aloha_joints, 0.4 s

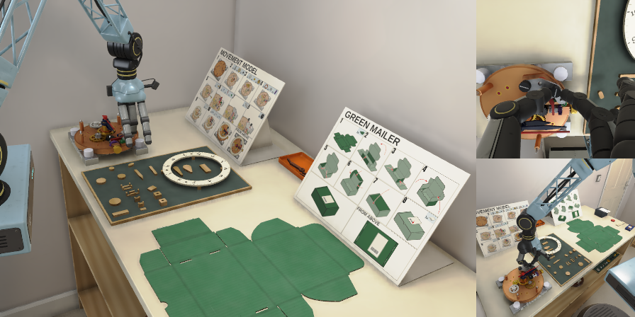R joints -49 34 3 106 -3 39 138, 456 511 86, 0 1 -100, 11 -99 -1, 13, tips 0 -19 175, 30 107 170, 0 18 178, -30 109 169. Torso joints 524. Base. Camera 290 -1028 804, 29 83 -47, 95 -31 5
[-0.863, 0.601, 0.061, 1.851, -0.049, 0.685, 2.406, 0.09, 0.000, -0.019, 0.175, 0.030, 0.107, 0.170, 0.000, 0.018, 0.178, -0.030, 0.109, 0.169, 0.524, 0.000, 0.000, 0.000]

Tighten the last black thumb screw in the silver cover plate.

[-0.865, 0.601, 0.058, 1.851, -0.053, 0.680, 2.409, 0.11, 0.000, -0.022, 0.176, 0.030, 0.110, 0.168, 0.000, 0.020, 0.178, -0.030, 0.112, 0.167, 0.524, 0.000, 0.000, 0.000]
